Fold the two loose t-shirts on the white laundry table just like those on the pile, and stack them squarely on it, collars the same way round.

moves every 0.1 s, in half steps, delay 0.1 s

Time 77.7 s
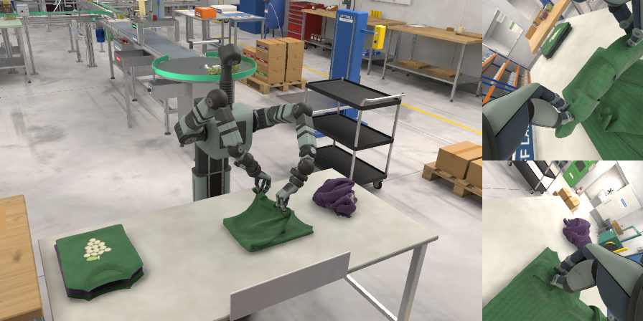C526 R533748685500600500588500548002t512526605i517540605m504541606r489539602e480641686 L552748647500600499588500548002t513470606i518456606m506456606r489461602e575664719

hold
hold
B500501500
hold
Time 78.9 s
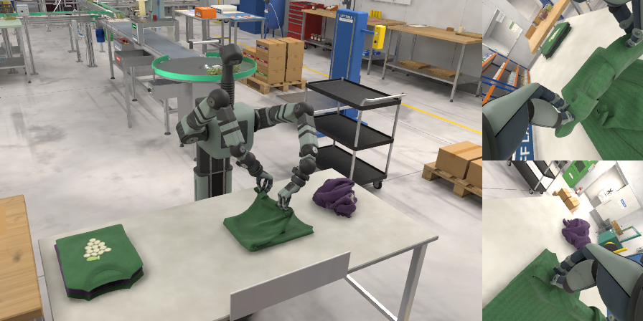C526 R534748686500600500588500548002t512526605i517540605m504541606r489539602e482641687 L553747648500600500588500548002t513470606i518456606m506456606r489461602e577664720

R515514507499500503500 L514514508499500503500
R528524511497500503500e523522493 L525526510498500505500
R537530514498500505500e522530485 L535534515498500505500
R539534513498500505500e521536482 L538538516498500505500
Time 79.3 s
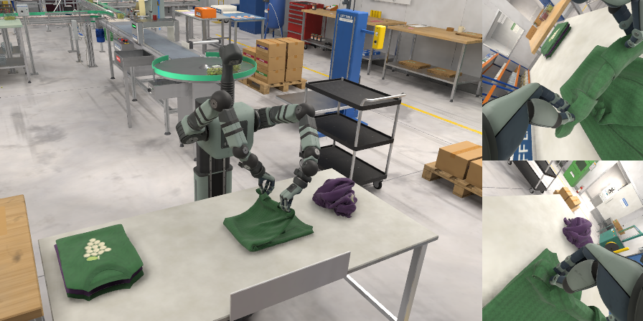C526 R537751687499600499588502548002t512526605i517540605m504541606r489539602e485644686 L556751649498600499588502548002t513470606i518456606m506456606r489461602e580667721

R537536512496500506500e523538481 L536538516498500505500
R533536513496500506500e523538483 L532538516496500506500
R532538516496500506500e524542485 L529538515496500506500
R530540517494500507500e526544488 L529542515496500508500
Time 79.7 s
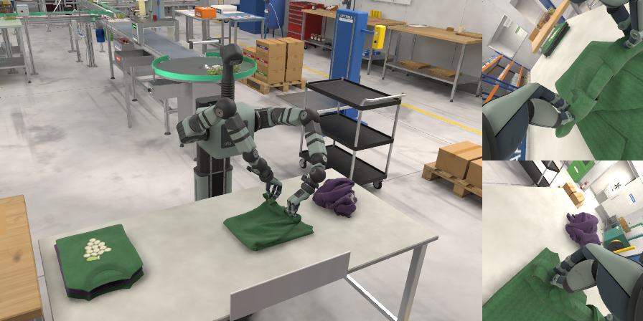C526 R546759689494600497587506548002t512525605i517540605m504541606r489539602e489651683 L564759652494600497587507548001t513470606i518456606m506456606r489461602e585673722

R529542515493500509500e527544492 L528544517495500508500
R526544514493500511500e530548495 L525544516493500511500
R524544512493500511500e530548500 L523542515493500511500
R517536511495500508500e526542501 L517536511495500510500
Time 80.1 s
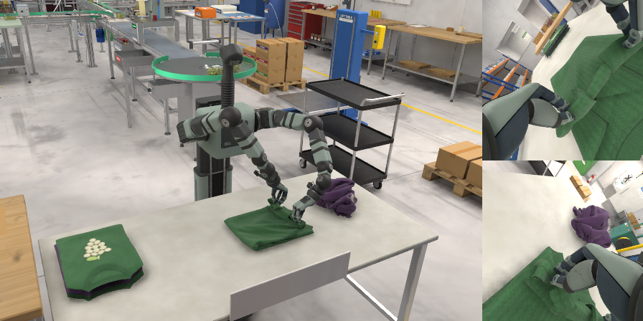C526 R552768692488599493587514548002t512525605i517540605m504541606r489539602e495660681 L571768654488599493587514548001t513470606i518456606m506456606r489461602e590683724

R509526507496500508500e518530502 L510526509496500508500
R501514504497502503500e511518500 L502514506497500503500
Re504510499
hold
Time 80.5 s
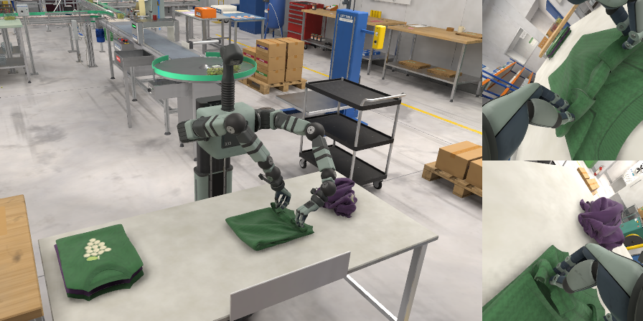C526 R555775694482598490586520547002t512526605i517540605m504541606r489539602e499666682 L573775656482598490586521547001t513470606i518456606m506455606r489461602e593691726

hold
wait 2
R497498499
L496498500
R497498499
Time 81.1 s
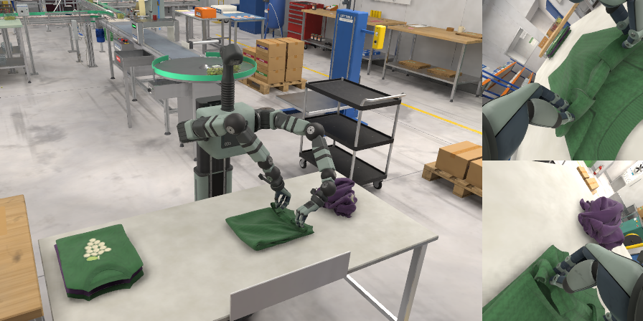C526 R555775694482598490586520547002t512526605i517540605m504541606r489539602e499666682 L573775656482598490586520547001t513470606i518456606m506455606r489461602e593691726

hold
hold
hold
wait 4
R498500501502500495500 L498500501502500495500t504465482r500501500
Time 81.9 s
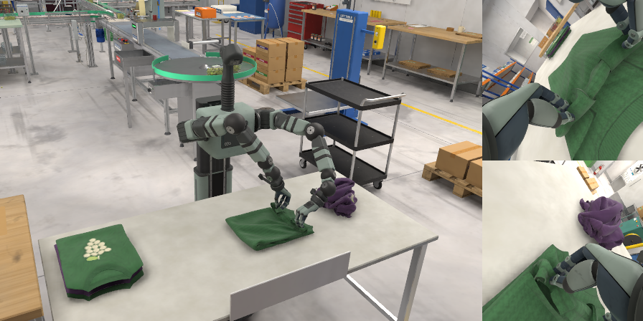C526 R555774693482598490586520547002t512526605i517540605m504541606r489539602e499666682 L573775656482598490586520547001t513470606i518456606m506455606r489461602e593691726

R496502501505500492500t503525490i499491495m500497497r499506501e485516471 L498502501505500490500t503475489i498510495m498505496r499494501
R496504500507500489500t501504498i501512502m499517501r499517502 L496502501506500487500t501499498i500489501m498489500r499480502
R496506500508500486500t501485500i500525502m499528501r498531501e478522465 L494504502508500486500t500519499i500480500m498480500r499472501
R496506501508498486500t501479500i499527500m500526498r499526499 L496504501508500486500t501526500i501477500m498477500r500477500
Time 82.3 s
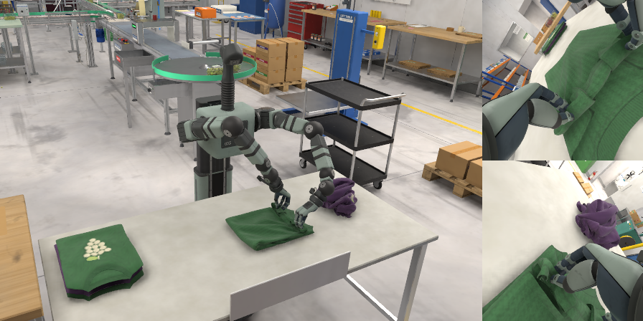C526 R555775693489599494587513547007t512529604i518546606m503549607r488549604e496668678 L573776656489599494587513548006t512468604i517450606m505450606r488450604e591689724

R496504501506500487500t500478500i499519498r501516498 L496502501508502488500t500525499i500482498m498483499r502489498
R496504501506500487500t500490499i500511498r502506498 L498502501507500489500t500512499i500490499m499491499r502492498
R499504503506500487500t500497500m500502500 L498502501506500487500t500503499r501495499
R503504503507500489500i500502500 L504502505507500489500t500499500
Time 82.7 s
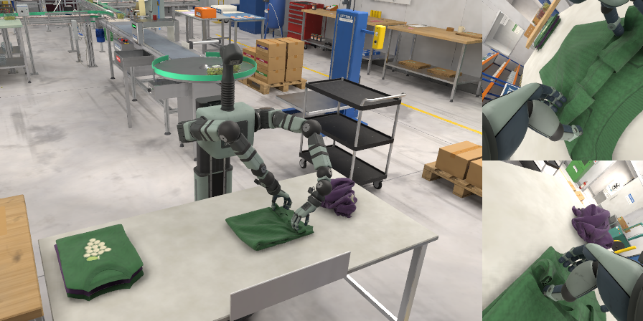C526 R555776694498600499588502548050t513508604i517570605m503570605r489570602e493671672 L574777656497600499588503548051t513493604i518430605m503430605r490432602e588686721

R512504508505500492500r500501500 L510500509505500492500
R522502513505500492500 L523500515505500490500
R529502519505500490500 L529500519505500490500
R530500518505500490500 L531500520505500490500
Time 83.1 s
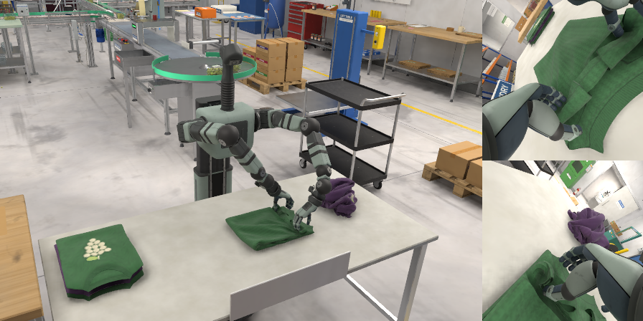C526 R559777695505600503588495548051t513507605i517571605m503571605r489571602e492675671 L577777658505600503588494548051t513492604i518429605m503429605r489429602e586683720

R531500520505500492500t500501500 L531500520505500492500
R533498520504500494500 L530498518
R533498520 L530498518501500497500
R531500520501500497500 L531498520501500497500
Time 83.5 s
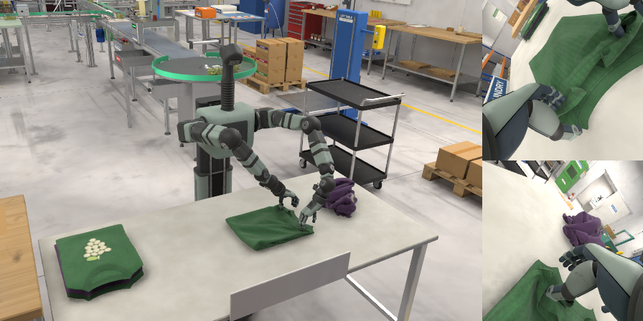C526 R566777700510599506587488548051t513508605i517571605m503571605r489571602e495679672 L584777662510599506587489548051t513492604i518429605m503429605r489429602e587682721

R530498518 L529498521501500497500
R526494518499502498500e508516505 L526494518501500497500
R518490515499504498500e502512499 L523490517
R506478511500506500500e496500495 L515478511500500500500
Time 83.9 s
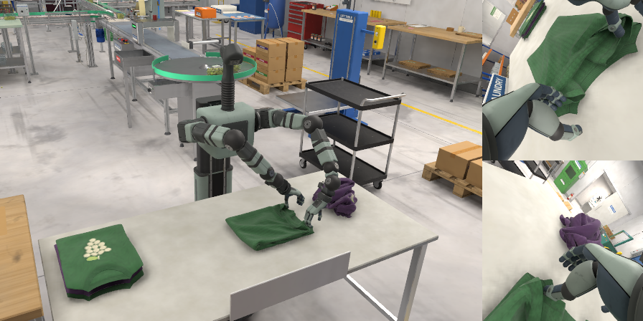C526 R573777704511599506587488547050t513508605i517571605m503571605r489571602e498682674 L591777666511599506587487548051t513492604i518429605m503429605r489429602e589681724

R498466507499506503500e492482496 L507466506499500503500
R492460507497506503500e494470502 L501460504497500503500
R492460507496506501500 L499460503
R492458507498506501500 L499460503499500503500
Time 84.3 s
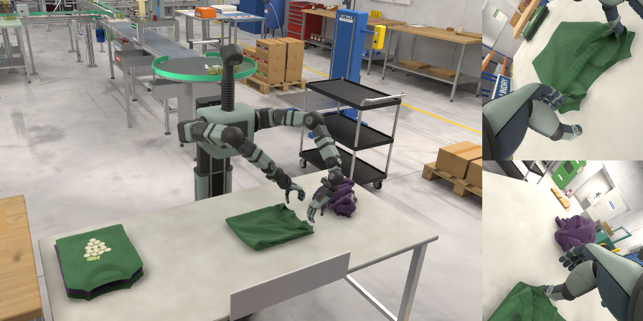C526 R573770705510599505590489543050t513508605i517571605m503571605r489571602e497678674 L593770667510599505587489548051t513492604i518429605m503429605r489429602e591677726

R491460505499504503500 L498462501
R493468505 L498470501499500503500
R495478504501502502500 L496478501
R497486503 L496486501
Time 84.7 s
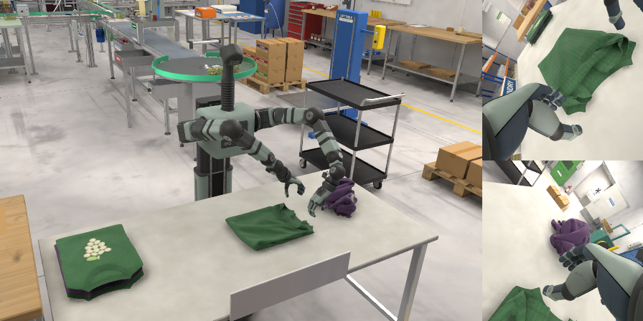C526 R572763706508600504591491541050t513508605i517571605m503571605r489571602e495671675 L593764667508600504587491548051t513492604i518429605m503429605r489429602e591673728

R496494501
hold
hold
B500500499
B502503491
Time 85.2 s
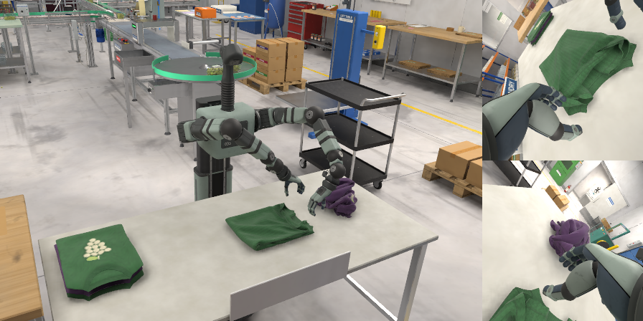C526 R572762706508600504591491540050t513508605i517571605m503571605r489571602e495670675 L593763667508600504587491548051t513492604i518429605m503429605r489429602e591672729

B506507476
L498500501 B510513459
B514517445
B516520436
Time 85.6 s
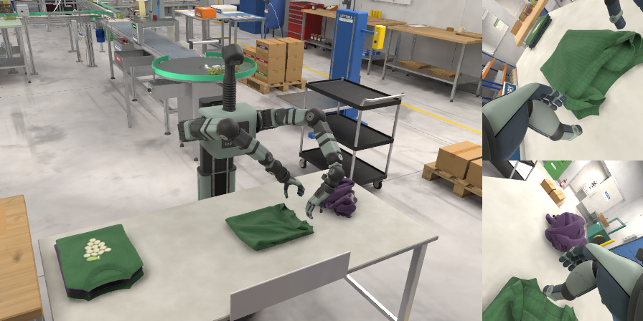C526 R571762698508600503594491532050t513508605i517571605m503571605r489571602e492670674 L589762657508600504591491540051t513492604i518429605m503429605r489429602e592672721

B517521431
B517522431
B516520435
B514517445
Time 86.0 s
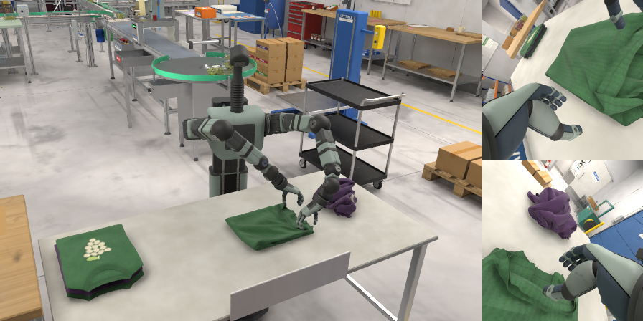C526 R567763679509600502599491513050t513508605i517571605m503571605r489571602e485670672 L577763636509600502597491521051t513492604i518429605m503429605r489429602e592672699

B510512459
B506507476
hold
hold
